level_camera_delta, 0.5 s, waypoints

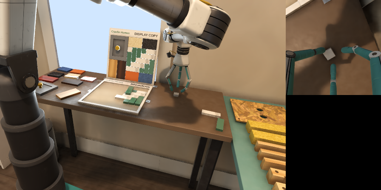R 212 437 928, 2 100 9, 96 -5 26, 47, tips 0 -30 200, 26 15 199, -26 15 199. Base. Camera 477, 2 47 88, 100 -5 0

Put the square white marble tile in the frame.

R500524500500499500501i499500500m500500500
